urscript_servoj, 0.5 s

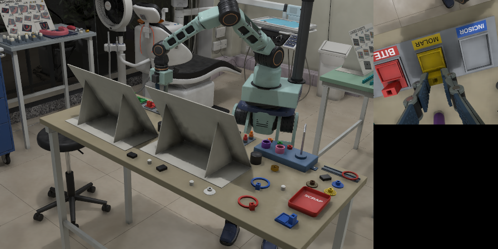R joints 28 47 -46 97 40 54 -69, 285 -452 903, -1 0 -100, 36 93 0, 23. Torso joints 366. Base. Camera 2048 295 1676, -86 -30 -41, -34 94 3
servoj([0.4928, 0.8255, -0.8029, 1.6895, 0.7025, 0.9472, -1.1977])
rq_move(213)
set_torso([0.366])
set_base([0.000, 0.000, 0.0000])

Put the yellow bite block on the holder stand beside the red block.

servoj([0.4934, 0.8256, -0.8013, 1.6919, 0.7035, 0.9420, -1.1990])
rq_move(190)
set_base([0.000, 0.000, -0.0001])
